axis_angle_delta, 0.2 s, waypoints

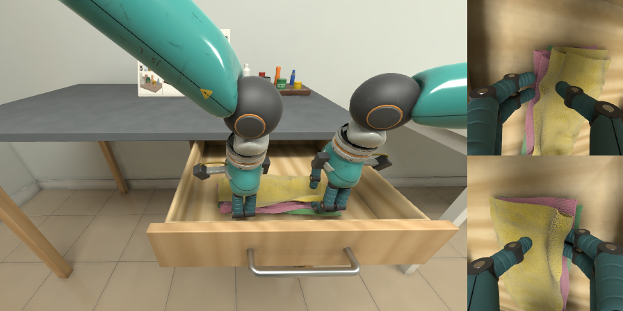R 505 -189 771, 30 1 -95, -95 -1 -30, 32, tips 0 -25 146, 12 24 146, -12 24 147. L 487 -12 772, 31 4 -95, 94 10 32, 25, tips 0 22 145, 12 -20 146, -12 -20 146. Base. Head 0 32. Camera 198 0 1061, 85 0 -52, 0 -100 0

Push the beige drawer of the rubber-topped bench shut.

right position: -0.2 0.0 0.1; rotation: 0.00 1.00 0.00 1.5; gripper: 3.4; thumb: 0.0 -0.1 0.0; index: 0.0 0.1 0.0; middle: 0.0 0.1 0.0
left position: 0.0 0.0 0.0; rotation: -0.45 0.89 0.00 1.1; gripper: 2.9; thumb: 0.0 0.2 0.0; index: 0.0 -0.3 0.0; middle: 0.0 -0.3 0.0
base: 0.0 0.0 0.0
